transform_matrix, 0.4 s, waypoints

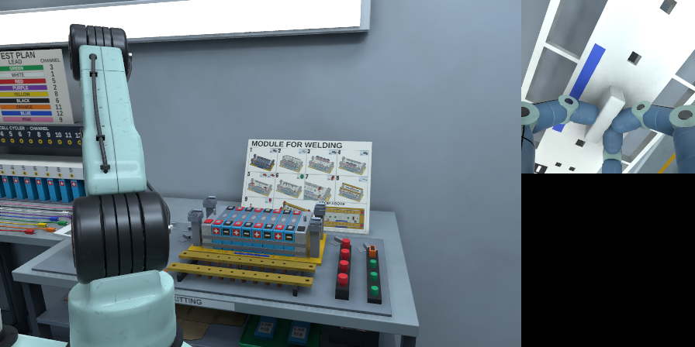R 401 351 89, 0 -1 -100, -99 14 0, 9, tips 0 -18 133, 8 7 130, -4 7 130. Base. Camera -449 -319 526, 93 24 -28, 25 -97 -3
matrix: -0.142 -0.990 -0.003 0.401 -0.990 0.142 -0.006 0.351 0.007 0.003 -1.000 0.089; gripper: 0.009; thumb: 0.000 -0.018 0.133; index: 0.008 0.007 0.130; middle: -0.004 0.007 0.130
base: 0.000 0.000 0.000

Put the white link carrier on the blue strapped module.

matrix: -0.577 -0.817 -0.004 0.422 -0.817 0.577 -0.001 0.290 0.003 0.003 -1.000 0.140; gripper: 0.000; thumb: 0.000 0.000 0.119; index: 0.000 -0.005 0.121; middle: 0.003 -0.009 0.120
